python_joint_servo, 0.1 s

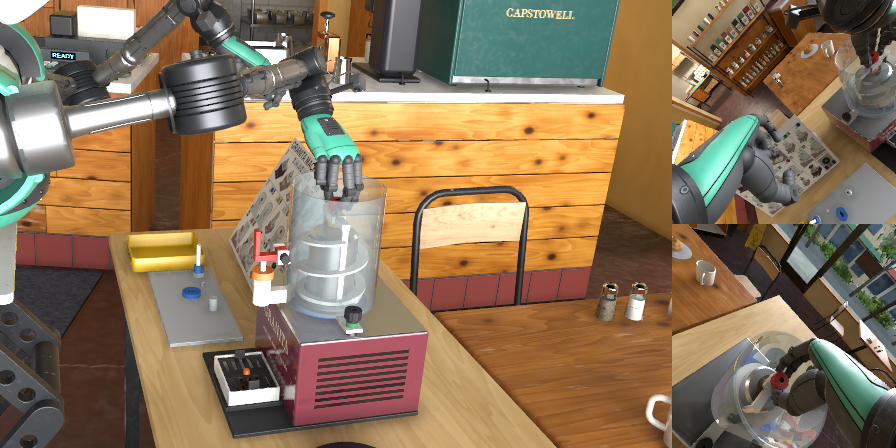R joints 105 1 -102 59 -103 110 -54, 560 -35 344, 1 -1 -100, 28 -96 1, 24, tips 15 26 124, 24 66 125, 6 64 126, -10 40 66, -21 39 59. L joints 56 54 -24 116 63 -98 28, 477 247 420, -1 0 -100, -98 18 0, 29, tips 16 -16 107, 16 -78 108, 6 -44 74, -10 -40 66, -22 -39 60. Torso joints 332. Base. Camera 118 -1238 790, 32 88 -36, 95 -32 8
right.servo_j([1.830, 0.013, -1.782, 1.029, -1.797, 1.916, -0.942])
right.gripper.move(0.024)
right.move_thumb(0.015, 0.026, 0.124)
right.move_index(0.024, 0.066, 0.125)
right.move_middle(0.006, 0.064, 0.126)
right.move_ring(-0.010, 0.040, 0.066)
right.move_little(-0.021, 0.039, 0.059)
left.servo_j([0.982, 0.940, -0.421, 2.025, 1.097, -1.716, 0.493])
left.gripper.move(0.029)
left.move_thumb(0.016, -0.016, 0.107)
left.move_index(0.016, -0.078, 0.108)
left.move_middle(0.006, -0.044, 0.074)
left.move_ring(-0.010, -0.040, 0.066)
left.move_little(-0.022, -0.039, 0.060)
torso.move(0.332)
base.move(0.000, 0.000, 0.000)

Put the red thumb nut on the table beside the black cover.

right.servo_j([1.901, 0.194, -1.826, 1.361, -1.864, 1.677, -1.205])
right.gripper.move(0.006)
right.move_thumb(0.016, 0.040, 0.121)
right.move_index(0.023, 0.058, 0.124)
right.move_middle(0.006, 0.057, 0.123)
right.move_ring(-0.010, 0.040, 0.063)
right.move_little(-0.021, 0.039, 0.056)
left.servo_j([0.982, 0.939, -0.421, 2.024, 1.097, -1.715, 0.493])
left.gripper.move(0.030)
left.move_middle(0.006, -0.043, 0.074)
left.move_ring(-0.010, -0.040, 0.067)
left.move_little(-0.021, -0.039, 0.060)
